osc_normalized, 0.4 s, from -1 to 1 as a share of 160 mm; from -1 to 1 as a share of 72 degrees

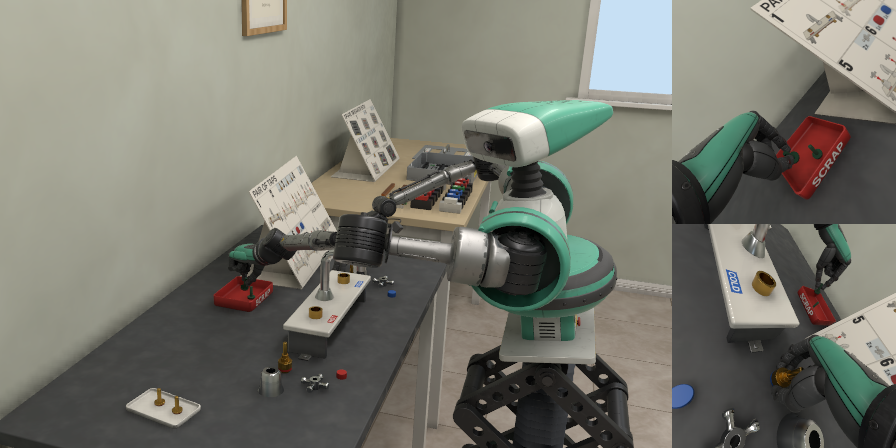R 509 -238 21, 0 0 -100, 71 71 0, 22, tips 15 27 124, 23 65 125, 6 64 125, -10 43 56, -22 42 51. L 723 -24 75, 29 -17 -94, -82 47 -34, 0, tips 15 -37 124, 16 -56 126, 6 -43 66, -10 -41 59, -22 -41 54. Base. Camera -2 1510 812, 29 -90 -33, -95 -31 2

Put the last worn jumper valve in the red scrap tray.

[0.000, 0.000, 0.000, 0.000, 0.000, 0.000, 0.85, 0.000, 0.000, 0.000, 0.000, 0.000, 0.000, 0.000, 0.000, 0.000, 0.000, 0.000, 0.000, 0.000, 0.000, 0.000, -0.001, -0.001, -0.211, 0.000, 0.000, 0.000, 1.00, 0.000, 0.000, 0.000, 0.000, 0.000, 0.000, 0.000, 0.000, 0.000, 0.000, 0.000, 0.000, 0.000, 0.000, 0.000, 0.000, 0.000, 0.000]
